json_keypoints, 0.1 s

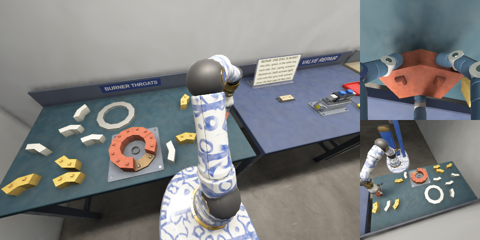R 472 -210 62, 0 0 -100, 97 -25 0, 53, tips 0 -33 146, 29 15 145, -32 19 146. Base. Camera 14 134 653, 61 -14 -78, -22 -98 0
{"arm": {"points": [471.6, -209.5, 181.5, 436.7, -200.5, 61.4, 507.0, -218.9, 61.6], "thumb": [0.0, -33.3, 145.9], "index": [28.8, 15.2, 145.5], "middle": [-32.0, 18.7, 146.3]}, "base": [0.0, 0.0, 0.000]}

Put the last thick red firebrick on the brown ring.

{"arm": {"points": [454.7, -171.8, 192.3, 426.2, -168.2, 72.2, 484.1, -173.4, 72.4], "thumb": [0.0, -16.7, 140.3], "index": [9.0, 7.3, 137.6], "middle": [-8.2, 4.5, 136.4]}, "base": [0.0, 0.1, 0.000]}
